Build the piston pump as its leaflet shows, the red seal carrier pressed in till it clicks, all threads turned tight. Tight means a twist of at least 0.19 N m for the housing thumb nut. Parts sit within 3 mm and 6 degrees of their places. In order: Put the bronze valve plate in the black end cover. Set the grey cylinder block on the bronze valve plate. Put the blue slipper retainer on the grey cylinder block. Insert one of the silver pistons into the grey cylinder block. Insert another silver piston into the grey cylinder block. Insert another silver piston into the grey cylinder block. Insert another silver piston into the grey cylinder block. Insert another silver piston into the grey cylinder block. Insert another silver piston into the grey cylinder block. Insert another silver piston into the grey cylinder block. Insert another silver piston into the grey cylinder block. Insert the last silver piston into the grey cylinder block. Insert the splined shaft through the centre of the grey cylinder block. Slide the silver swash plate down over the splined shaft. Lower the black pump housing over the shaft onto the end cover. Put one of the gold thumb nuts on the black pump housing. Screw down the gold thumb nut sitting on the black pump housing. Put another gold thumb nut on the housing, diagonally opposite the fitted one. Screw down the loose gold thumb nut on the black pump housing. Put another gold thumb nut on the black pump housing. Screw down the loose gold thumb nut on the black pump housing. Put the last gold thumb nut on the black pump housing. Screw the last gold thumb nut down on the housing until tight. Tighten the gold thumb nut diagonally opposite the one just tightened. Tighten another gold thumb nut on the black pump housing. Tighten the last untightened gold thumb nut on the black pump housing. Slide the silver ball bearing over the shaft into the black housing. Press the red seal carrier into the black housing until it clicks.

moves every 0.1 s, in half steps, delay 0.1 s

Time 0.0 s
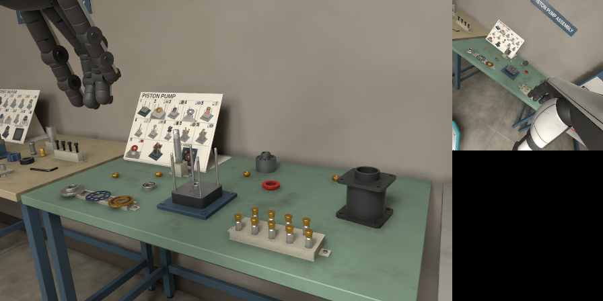C516 R443512346500600500550500586136t521485675i530648677m506649678r482650673l460647646e336450353

hold
R499504502
R499516502e500518500
R500532500e500536500
R500544500e500544500
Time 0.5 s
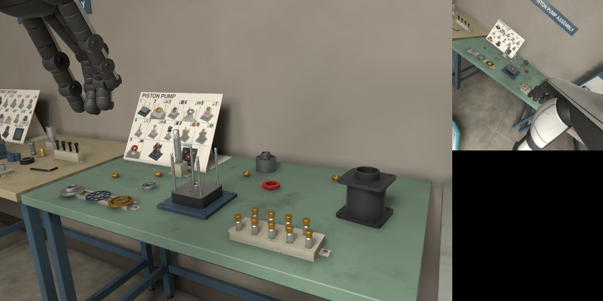C516 R443516346499600500550500586136t521485675i530648677m506649678r482650673l460647646e336454353

R499552502e500542500
R499550502e500542500
R500540500e500540500
R498538499e500540500
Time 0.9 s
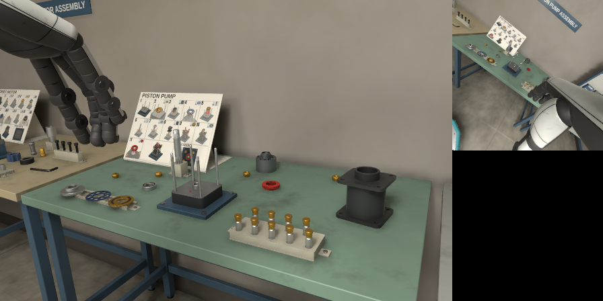C516 R443527346499600500550500586136t521485675i530648677m506649678r482650673l460647646e336463353

R497536501e499540502
R499530502e500540500
R499518502e500532500
hold
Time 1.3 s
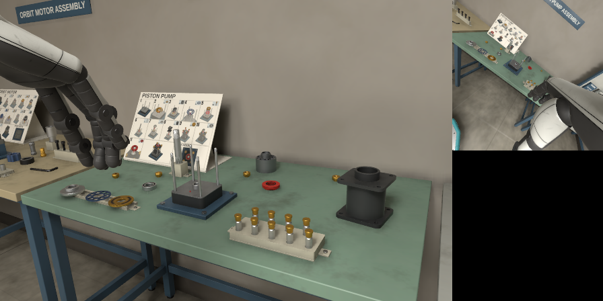C516 R443533346499600500550500586136t521485675i530648677m506649678r482650673l460647646e336471353

R500498500
hold
hold
hold
Ri499500500m500497500
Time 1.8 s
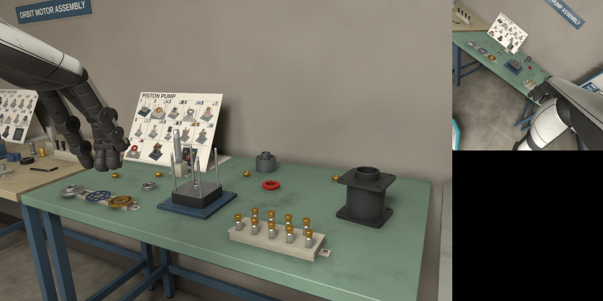C516 R443533346499600500550500586136t521485675i530648677m506649678r482650673l460647646e336471353

Ri497500500m500473498r500485502l500497502
Ri494500500m501438479r501441491l502469509
Ri493500499m502423446r502416458l509424494
Rm503445439r503429424l511414454
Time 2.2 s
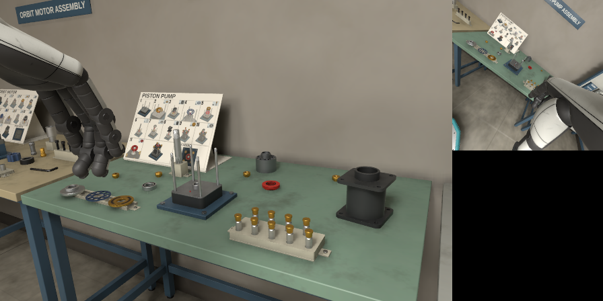C516 R443533346499600500550500586110t521484675i524647677m507585654r483589661l464609655e336471353

Rm502477457r501468434l507445436
Rr501494465l501486451
Rm500498491l499502478
Ri500501500m500500493r501500498l501501492
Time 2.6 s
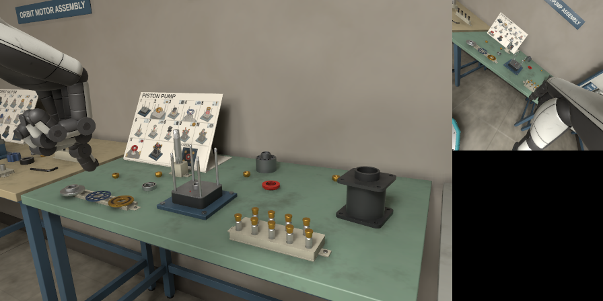C516 R443533346500600500550500586097t521484675i522643678m509562610r485556595l469555589e336471353

R498492508t500506501i500496500m500500495l501500495
R495482516t500511501i500490500l501500498
R493480531t500513501i500488500
R492490549t500513500i500489499
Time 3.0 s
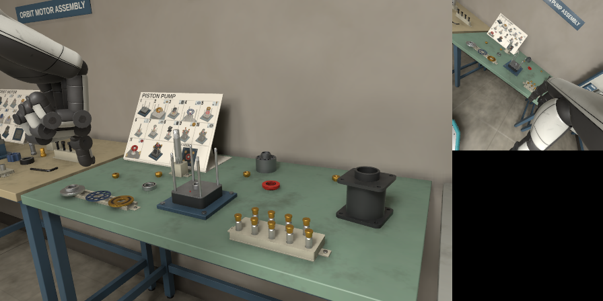C516 R443530349500600500550500586081t522495677i522633678m509562606r486557594l470555585e334471354

R488502567500498500500t500512500i500488500
R485512584t499513500i499495500
R481520595501498498500t500506500i500495500
R480526600501496498500t500505500i500498500
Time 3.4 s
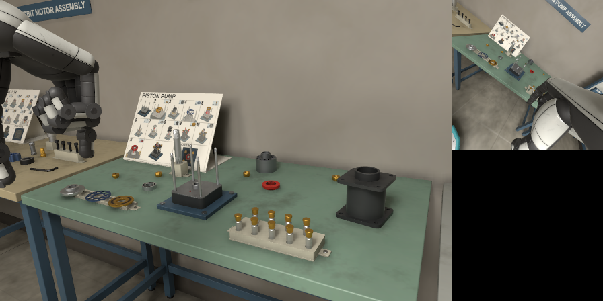C516 R440533367499600499549501587062t521509677i521623678m509562606r486557594l470555585e327472354

R480528600503496499500t500503500i500495500m500500499r500501499l501500499
R483530599503496499500t500512500i500487500m500500496r500501496l501501497
R482532601504496498500t500501500i499500500m501500500r500501500l501500500
R480532600504496498500i500504500m500500501r500500501l500500501
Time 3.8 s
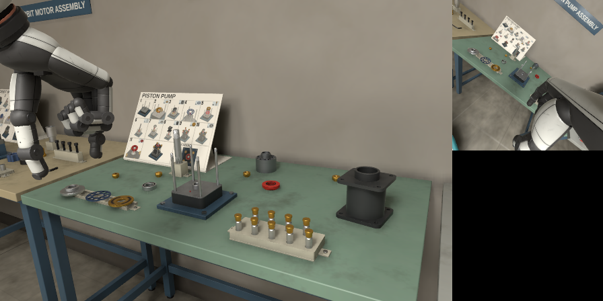C516 R436540388499600498546502589049t521517677i521614678m509562603r486557592l470556583e323472352

R479532602504496498500
R481532598504496498500
R480532600503496499500
R481532598503496499500
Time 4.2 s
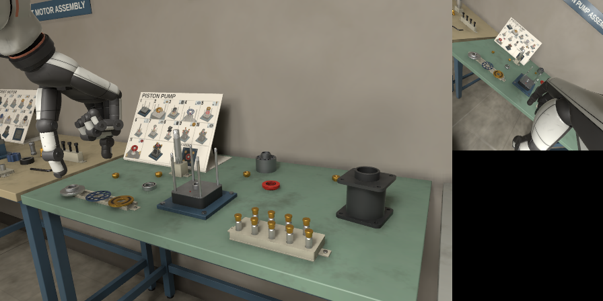C516 R432547410499600498544502590058t521512677i522621678m509562605r486557594l470556585e325472349

R482532601504496498500
R480532600504496498500
R480532600505496499500
R481532598505496499500
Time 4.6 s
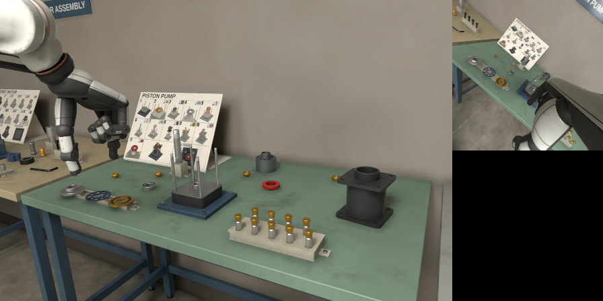C516 R428554432499600498541502591058t521512676i522621678m509562605r486557594l470556585e333471349

R482534601504496498500
R483534599504496498500
R483534599505496499500
R481534598504496500500
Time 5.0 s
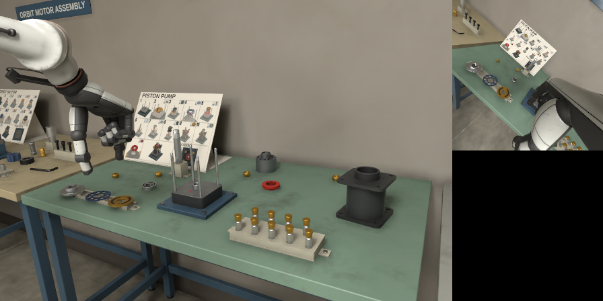C516 R425561454500600498538502593058t521512676i522621678m509562605r486557594l470556585e342471357

R482536596503496499500
R482540596504496498500
R483546595505496499500
R483550592
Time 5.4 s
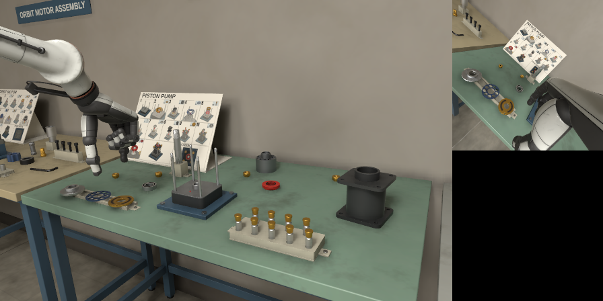C516 R421570475500600498535502594058t521512676i522621678m509562605r486557594l470556585e351474369

R484554581503498499500
R487558569
R492554544
R496548523505500499500
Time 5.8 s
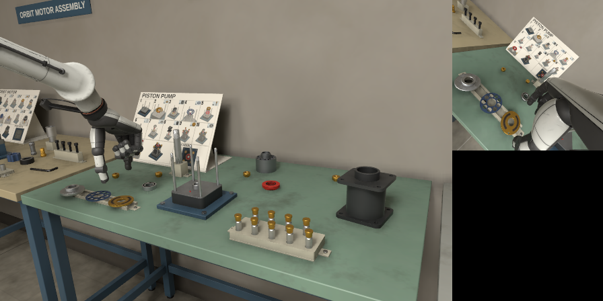C516 R418583491499600498534502594058t521512676i522621678m509562605r486557594l470556585e357478381

R500532507
R502516501
hold
hold
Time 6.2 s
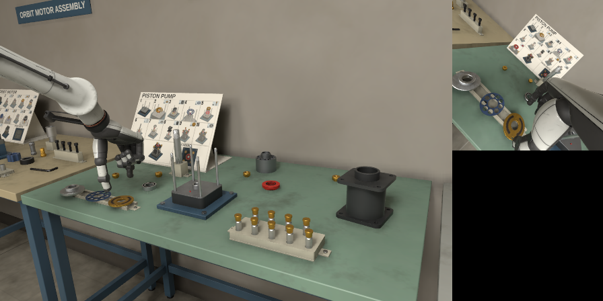C516 R418587492500600500534500594058t521512676i522621678m509562605r486557594l470556585e358479383

hold
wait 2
R500496496
hold
hold
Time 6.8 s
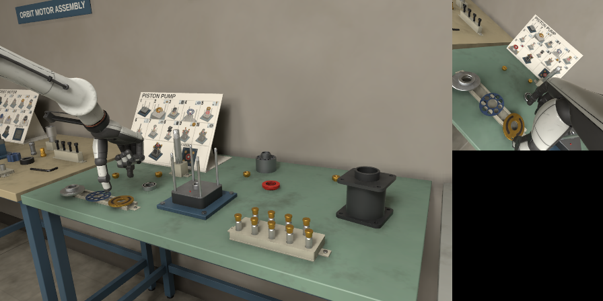C516 R418587492500600500534500594058t521512676i522621678m509562605r486557594l470556585e358479382

hold
R496514491
R493530484
R494544487
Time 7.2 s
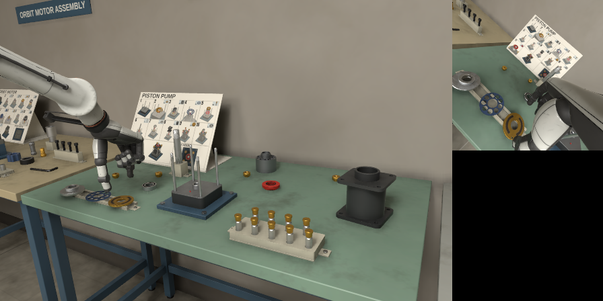C516 R418589491500600500534500594058t521512676i522621678m509562605r486557594l470556585e358479382

R499544495
R499540497
R499532497
R499524497500500500500
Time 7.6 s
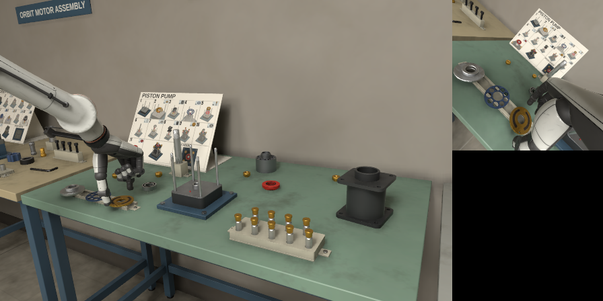C516 R417599490500600500534500594058t521512676i522621678m509562605r486557594l470556585e360481385

R499518497
R498510499
hold
hold
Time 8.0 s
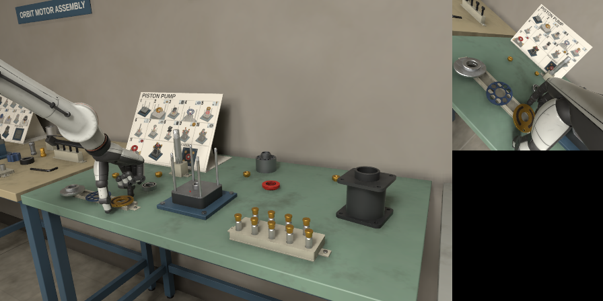C516 R417602490500600500534501594058t521512676i522621678m509562605r486557594l470556585e361481386

R501496498
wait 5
Rt500506500i500495500
hold
Ri500495500
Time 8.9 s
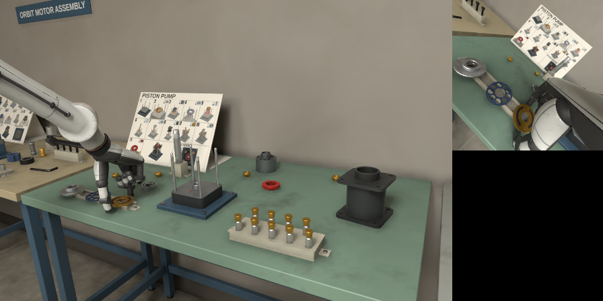C516 R417602490500600500534500594052t521516677i522617678m509562605r486557594l470556585e361481386

Rt500504500i500495500
Rt500504500i500495500
Rt500504500i500501500
Rt500504500
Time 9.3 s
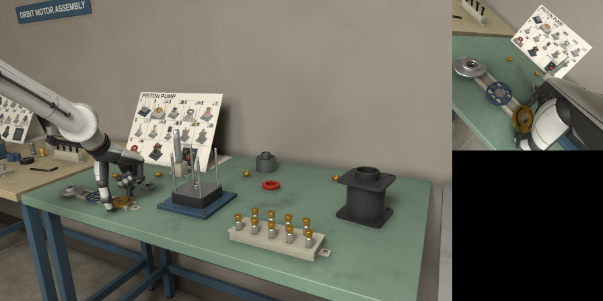C516 R417602490500600500534500594046t521521677i522616678m509562605r486557594l470556585e361481386

Rt500501500i500497500
Rt500505500i500491500m500500497r500500497l501500498
Rt501509499i501486499m500500495r500500496l501500496
R498490499t501510499i501489499r500500496
R498478499t501513499i501488499m500500495r500500496l501501496
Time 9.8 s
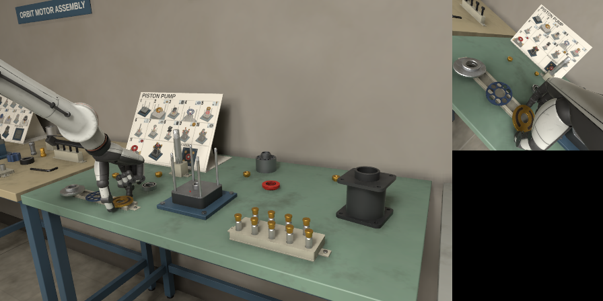C516 R417602490500600500534501594044t522522677i522612678m509562601r486557590l470556581e361481386

R501464498m500500496r500500496l501501496
R501454498m500500496r500500496
R505440499500504500500m500500496r500501496l500501497
R510424499500508500500m501500496r500501496l500501497
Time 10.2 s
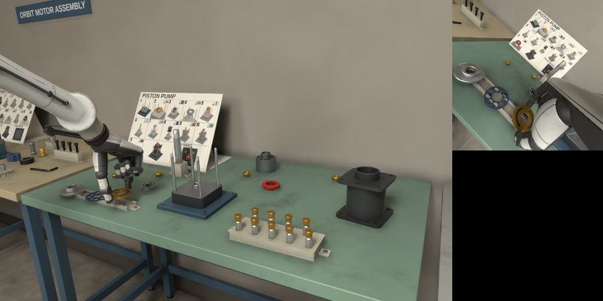C516 R418592490500600500535500594044t522522677i521612678m509562596r486557586l470557577e358479383

R522412499500512500500m501500496r500501496l500501497
R536402498500516500500m500500496r499501496l500501497
R550406497499518502500
R568414496497518501500t500512499m500502498r499502498l500501498
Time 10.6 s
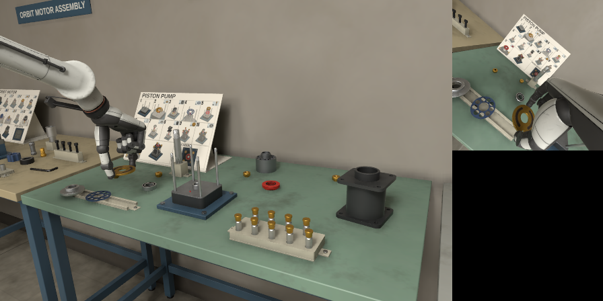C516 R425573490500600500545500589044t522522677i521612678m509562590r486558581l469559573e356477378

R582430495498518499500
R591446496500518500500
R598460495500518500500t500512498m500500499r500502499
R604472494499518497500
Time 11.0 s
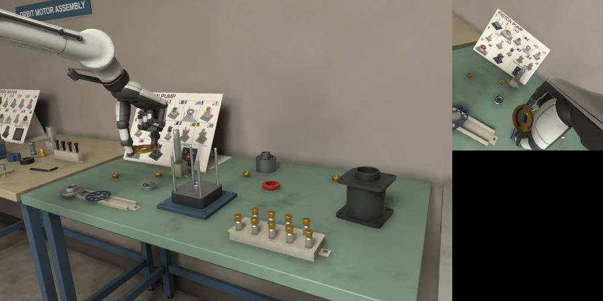C516 R445561489499600500557501582044t521522677i521612678m509564589r486560580l469559572e363480382

R602486493499518497500
R602498493501518498500
R591518496501516498500
R572538496501512498500
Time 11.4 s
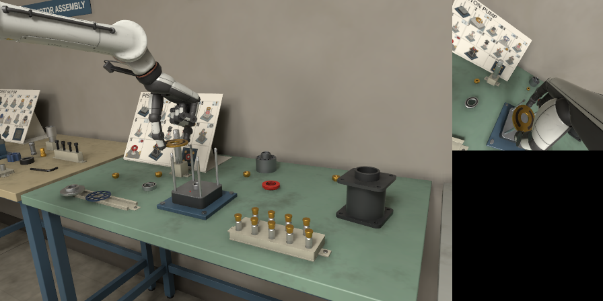C516 R467561488498600499568502574044t521522676i521612678m509564589r486561579l469559572e375488389

R547558495500508496500
R525576496
R510582499502502497500
R501574498
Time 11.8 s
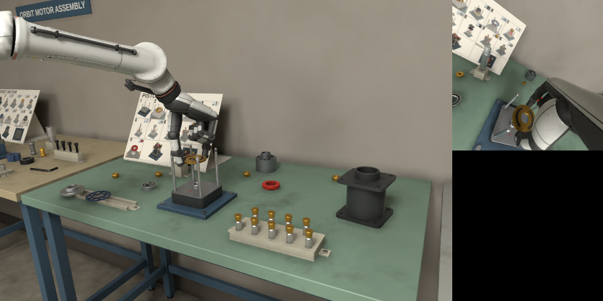C516 R474576487499600499570501571044t521522676i521612678m509564589r486561579l469559572e380493392

R497558498
R496542500
R498528499
hold
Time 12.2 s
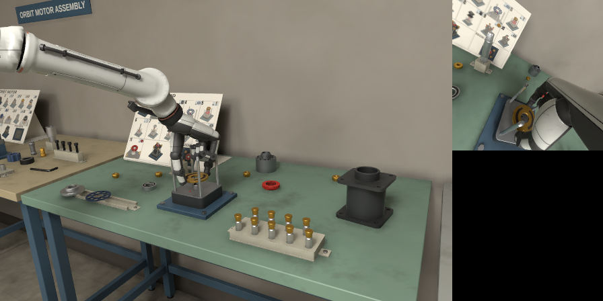C516 R474587487499600500571501571044t521522676i521612678m509564589r486561579l469559572e381494393

R498498499
hold
hold
hold
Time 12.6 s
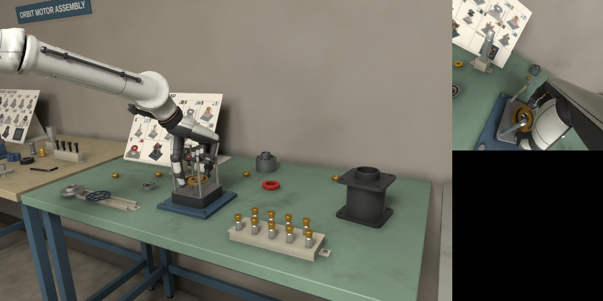C516 R474587487500600500571500571044t521522676i521612678m509564589r486561579l469559572e381494393

hold
hold
R497498498
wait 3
R500500500499500502500
R501502503
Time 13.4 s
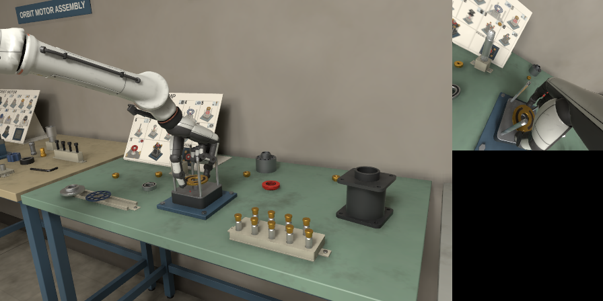C516 R474587487499600500571501571044t521522676i521612678m509564589r486561579l469559572e381494393

R499506502
R498506499
R498508499
R498506499
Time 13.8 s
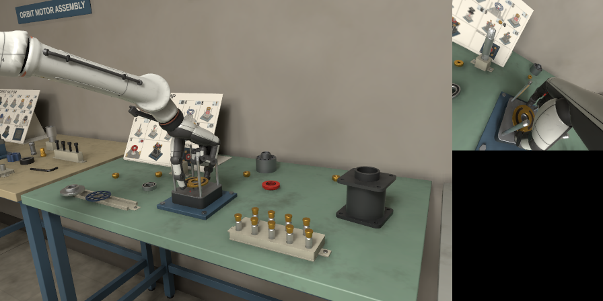C516 R474589488499600499571501571044t521522676i521612678m509564589r486561579l469559572e382495394

R498506499
R499506497
hold
hold
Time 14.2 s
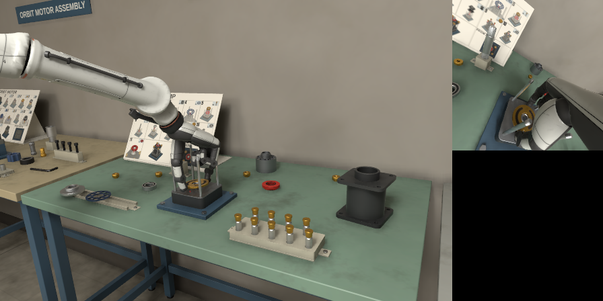C516 R474591488499600499571501571044t521523676i521613678m509564589r486561579l469559572e382496394

hold
hold
R498498499t501505500i501493500
Rt500499500i500499500
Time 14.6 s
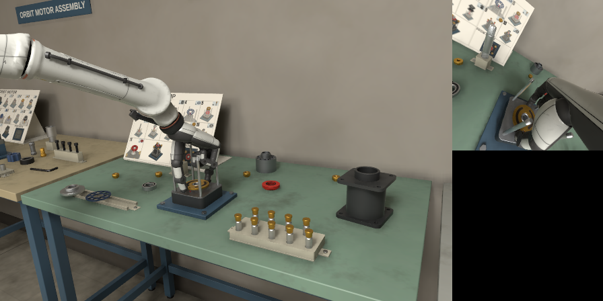C516 R474591488499600499571501571044t521523676i521613678m509564589r486561579l469559572e382496394

Ri500501500
Rt500499500i500502500
Rt500497500i500503500
Rt500496500i500504500
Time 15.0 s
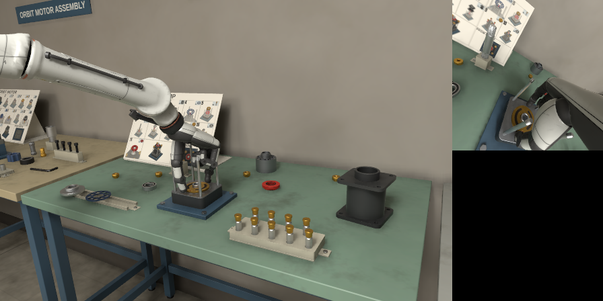C516 R474591488499600499571501571047t521521676i521615678m509564589r486561579l469559572e382496394

Rt500490500i500509500m500499506r500498505l501498504
Rt500492500m500499508l500498505
Ri500505500m500501510r500496506l501498508
Ri500500499m499500509r500498507l501498506
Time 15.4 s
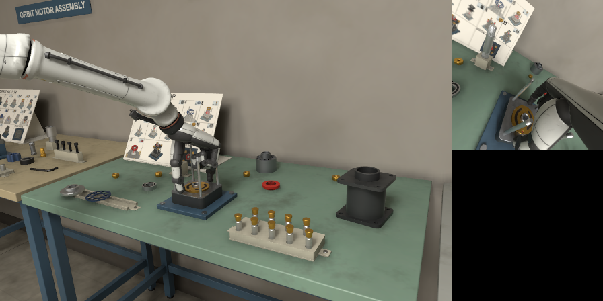C516 R474591488499600499571501571059t521512676i521623679m509563597r486558585l469557577e382496394

R498490499i500498499m499499507r500499506l500500504
R498478499i500498500m500498505r500500506l500500502
R498462499m500499503r500500503l500500503
R499452497r500500503l501500502
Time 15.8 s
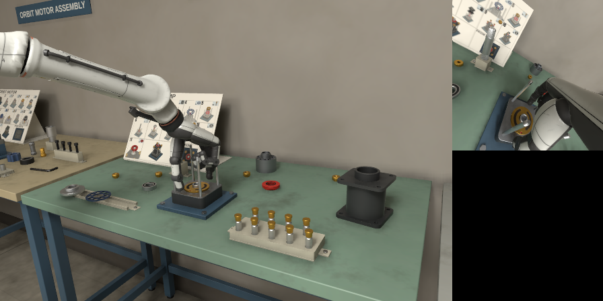C516 R474587488499600499571501571058t521512676i521621678m509561605r486557592l469556582e381495394

R499438497l501500502
R498422499l501499501
R500412500
R498412499
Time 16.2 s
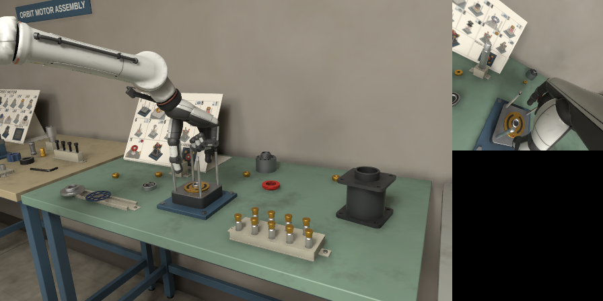C516 R474571488499600500571501571058t521512676i521621678m509562605r486557594l470555584e379492392

R498418499
R498432499
R500458500
hold
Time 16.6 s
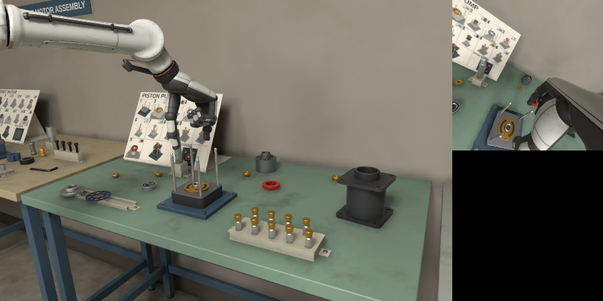C516 R474557488499600500571501571058t521512676i521621678m509562605r486557594l470555584e379491391

R498496499
hold
hold
B502498500
B508494500
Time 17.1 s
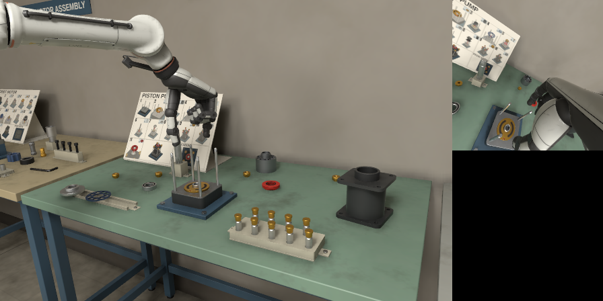C516 R474557488499600499571501571058t521512676i521621678m509562605r486557594l470555584e379492391

B518487500
B527479500
B535473500
B541468500
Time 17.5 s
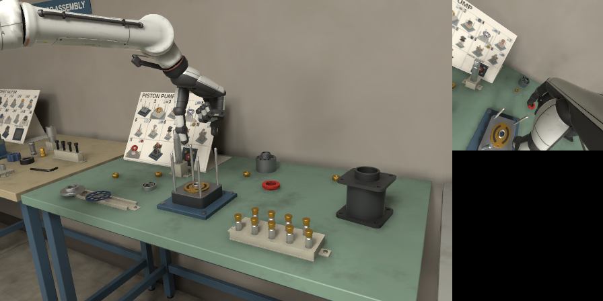C516 R484557492499600499571501571058t521512676i521621678m509562605r486557594l470555584e392492397

B546465500
B549463500
B551461500
R499498497 B551460500
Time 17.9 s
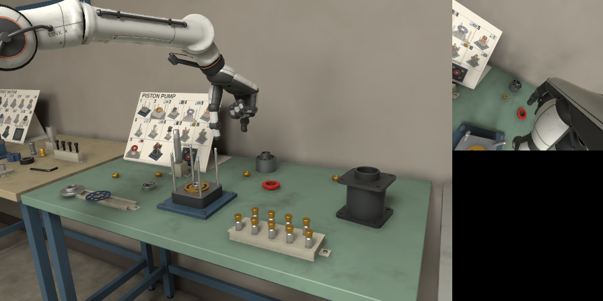C516 R508557503499600499571501571058t521512676i521621678m509562605r486557594l470555584e416492407

B549462499
B546465499
B541469500
B534474500
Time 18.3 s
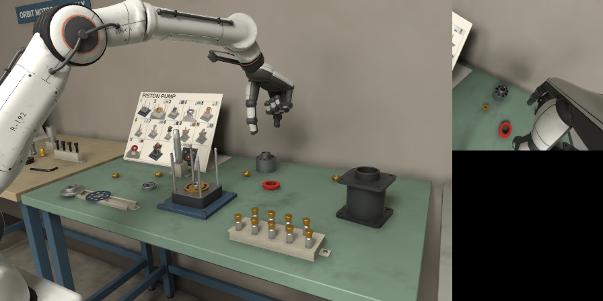C516 R533557512499600499571501571058t521512676i521621678m509562605r486557594l470555584e440492416

B526480500
B517487500
B508494500
hold
